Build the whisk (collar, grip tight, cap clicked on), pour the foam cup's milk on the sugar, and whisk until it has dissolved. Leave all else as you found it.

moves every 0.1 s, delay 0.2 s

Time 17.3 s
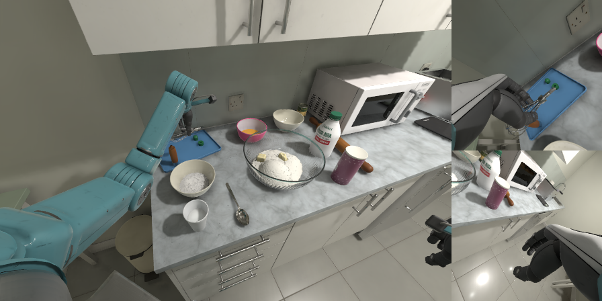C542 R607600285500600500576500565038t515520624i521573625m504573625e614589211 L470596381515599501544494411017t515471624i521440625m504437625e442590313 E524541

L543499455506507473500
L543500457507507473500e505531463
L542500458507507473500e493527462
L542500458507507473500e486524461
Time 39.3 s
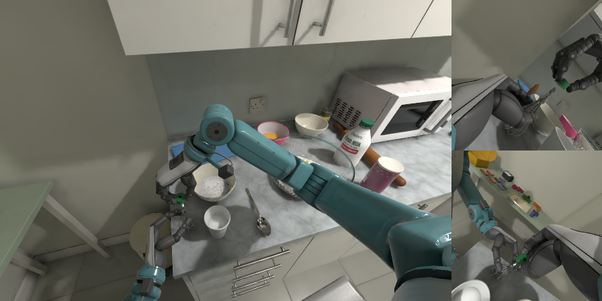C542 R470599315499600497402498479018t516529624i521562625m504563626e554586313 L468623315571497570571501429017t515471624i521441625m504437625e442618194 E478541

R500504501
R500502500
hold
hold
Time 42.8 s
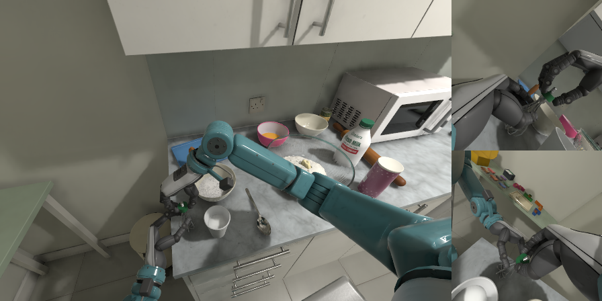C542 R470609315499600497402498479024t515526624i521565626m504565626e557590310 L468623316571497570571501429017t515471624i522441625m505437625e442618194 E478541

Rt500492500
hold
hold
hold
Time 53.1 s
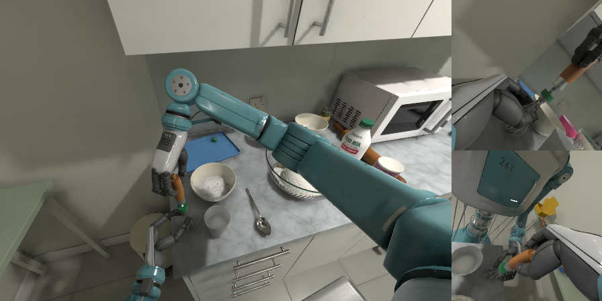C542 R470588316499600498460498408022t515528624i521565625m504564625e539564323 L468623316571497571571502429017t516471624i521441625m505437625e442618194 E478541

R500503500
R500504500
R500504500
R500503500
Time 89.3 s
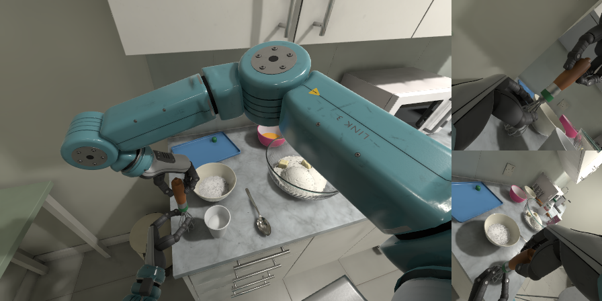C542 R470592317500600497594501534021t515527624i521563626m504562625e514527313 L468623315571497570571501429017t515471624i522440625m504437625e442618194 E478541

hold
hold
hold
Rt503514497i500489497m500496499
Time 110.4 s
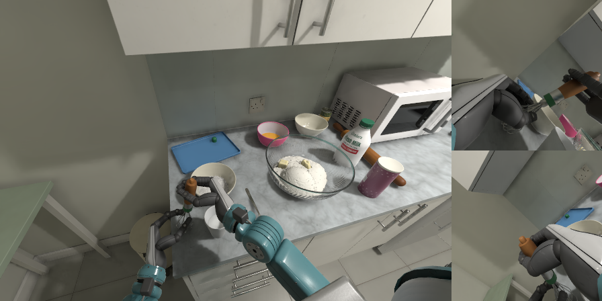C542 R470595317400503503503503600000t520544619i522553621m505551620e568617245 L468623316571497570570502429017t514471624i520441625m504437624e442618195 E478541

R491499498502500492500e492502505
R491500498503500491500e493501508
R492500498503500491500t503518490e494501508
R492500498502500492500t504518490e494501508
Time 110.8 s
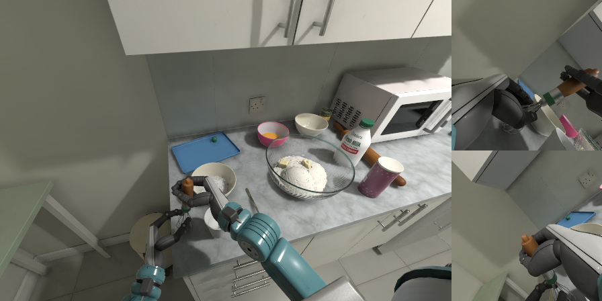C542 R467595316401516504504499600000t518546618i522553622m505551619e565618247 L468623316571497570571502429016t514470624i520441625m505437624e442618195 E478541

R494500498501500494500e496501508
R496499499501500497500t503518490 Lt506464484m500514495
Rt502518490
R500500500
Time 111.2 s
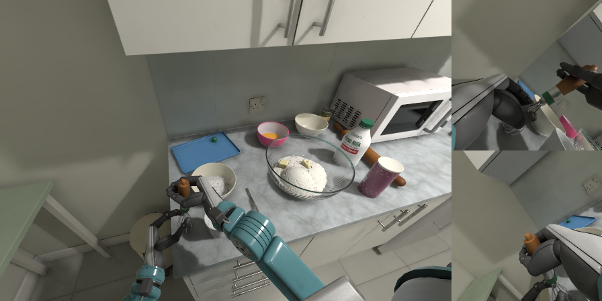C542 R465595316403522504504497600000t519546618i522553622m505551619e563618249 L468623316571497571571502429016t515470624i520441625m505437624e442618194 E478541

R500500500 L500500500500500500500
hold
hold
hold
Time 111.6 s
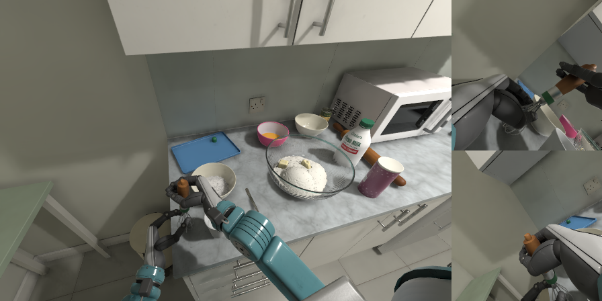C542 R465595316403522504504497600000t519546618i522553622m505551619e563618249 L468622315571497571571503429016t515470624i520441625m504437624e442618194 E478541

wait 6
R501502500
hold
hold
hold
Rt496482505i500516504m499516506
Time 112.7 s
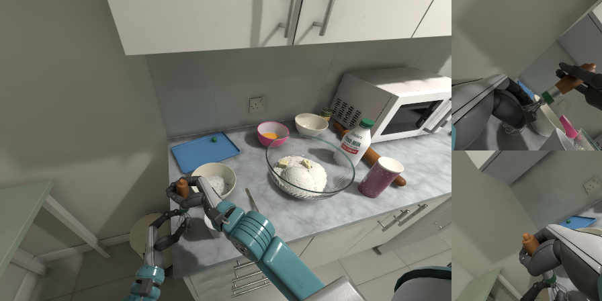C542 R465595316403522504504497600000t519546618i522553622m505551619e563618249 L468622315571497571571503429016t515470624i520441625m504437624e442618194 E478541

Rt496474506i498526504m499520506
Rt496473506i499525504m499519505
Rt498483502i499512501m499512501
Ri500501500
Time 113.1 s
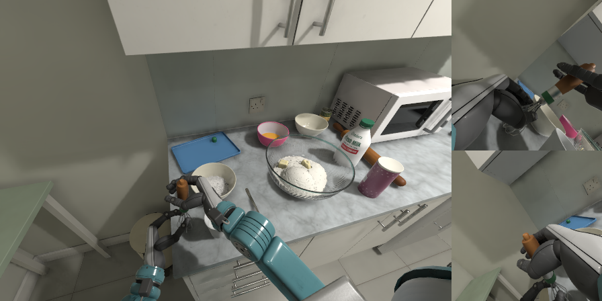C542 R465595316403522504504497600032t515525624i521574626m504569625e563618249 L468622315571497571571503429016t515470624i520441625m504437624e442618194 E478541

Rt500498500
Ri500498500
Rt500501500i500498499
R501500500500499501500
R504500501499498504500e512499507
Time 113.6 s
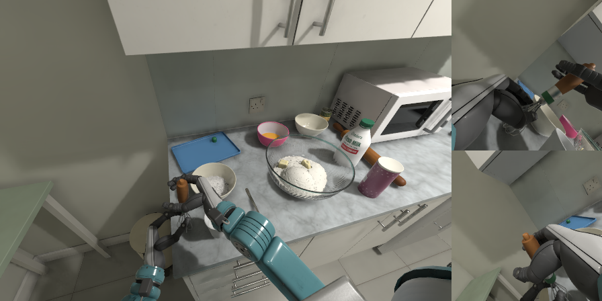C542 R465595316403522504504497600042t515518624i521575626m504575625e563618249 L468622315571497571571502429016t515470624i520441625m504437624e442618194 E478541

R507501502499496507500e520497511
R509502503499495509500e525495512
R510502503498495510500
R510502502498494511500
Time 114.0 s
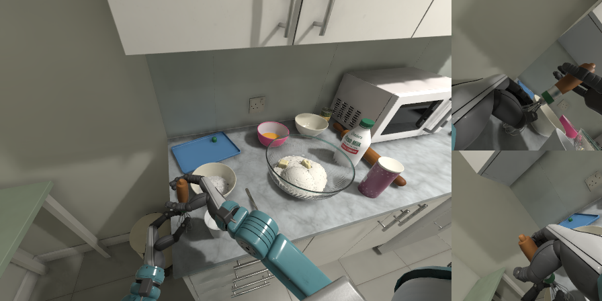C542 R467595316401514499499498600040t515519624i521574625m504575625e570617253 L468622315571497571571502429016t515470624i520441625m504437624e442618194 E478541

R510502502498494511500
R511501503498494511500
R509501503499495510500
R507501502499496508500
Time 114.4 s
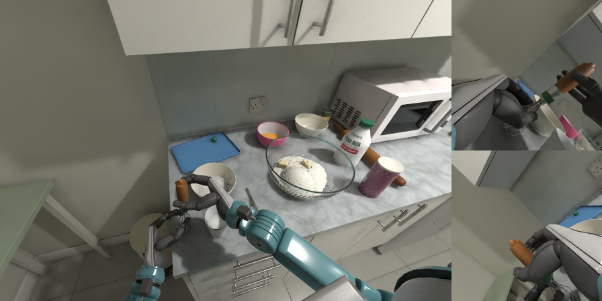C542 R472596317400498490490500600040t515519624i521574625m504575625e580614258 L468623315571497571571502429016t515470624i520441625m504437625e442618194 E478541

R504501501
R502501500500499502500
hold
R500500500500500500500
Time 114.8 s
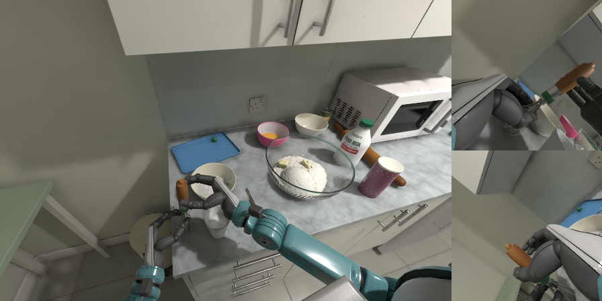C542 R474596317401490486486500599040t515519624i521574625m504575625e584612262 L468623315571497571571502429016t515470624i520441625m504437625e442618194 E478541

hold
hold
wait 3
R499499500499500499500t500504500i500496500m500496500
R498499500t501509499i500495499m500497499
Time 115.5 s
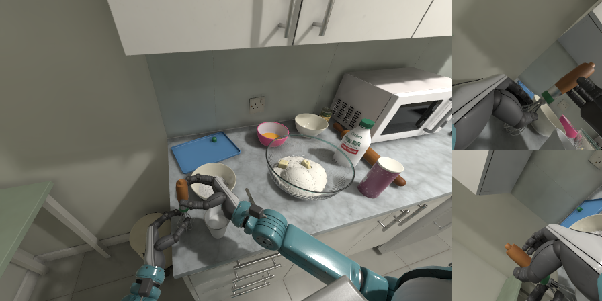C542 R474596317401490487487500599040t515519624i521574625m504575625e584612262 L468623315571497571571502429016t515470624i520441625m504437625e442618194 E478541

R498499501499499499500t500501500i500499500m500498500
Rt500504500i500498500m500498500
Rt501516496i500489498m500494499
Rt500502500i500499500m500499500
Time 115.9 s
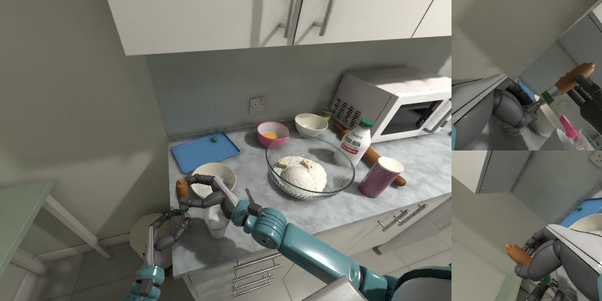C542 R473595317401491486486502599032t515524624i521570625m504571625e584612262 L468623315571497571571502429016t515470624i520441625m504437625e442618194 E478541

Rt501512497i500493499m500496499 Li499526486m500513495
Rt500502500i500498500m500499500
Rt502517495i499488497m500494498
Rt503530488i499480493m501490497
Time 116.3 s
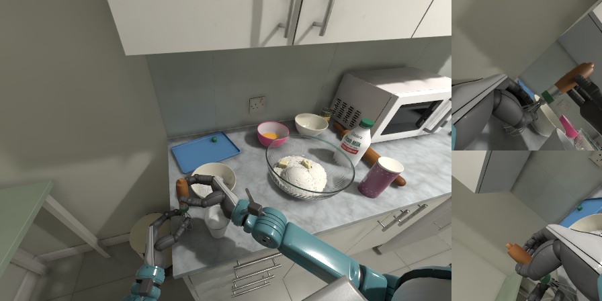C542 R473595317401491486486502599025t515528623i521567625m504568624e584612262 L468623316571497571571502429016t515471624i523441625m504438624e442618194 E478541

Rt504535485i499477491m501489496
Rt504535485i499476491m501488496
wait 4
Rt506534484
hold
hold
hold
Rt505534485
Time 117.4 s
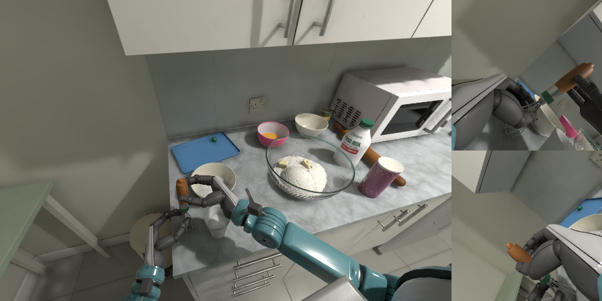C542 R473595317401491486486502599022t516530623i520567625m505567624e584612263 L468623315571497571571502429016t515471624i523442625m504438624e442618194 E478541

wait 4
R500499498500504500500
R500499498500507500500
R500499497499510499500
R500500498499512499500
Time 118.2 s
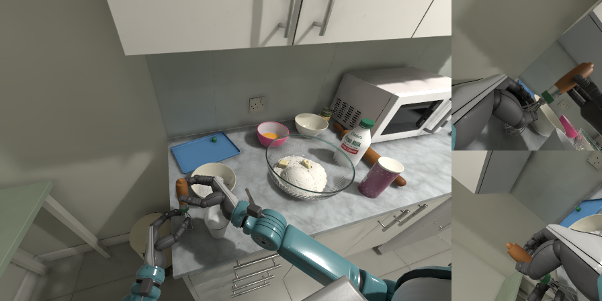C542 R473595317401491491491501600022t516530623i520567625m505567625e581614257 L468622315571497570570502429016t515471624i523441625m504438625e442618194 E478541

R500500499499511500500
R500500499499509500500
hold
hold
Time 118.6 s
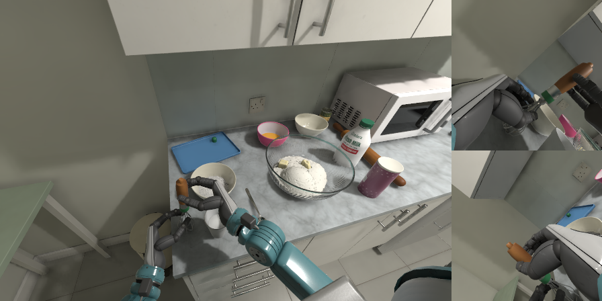C542 R473595317400492505505503600022t516531623i520568625m505568625e571616243 L468623315571497570570502429016t516470624i523441625m504438625e441618195 E478541

hold
hold
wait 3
R500500499500503500500
R500500499500505500500
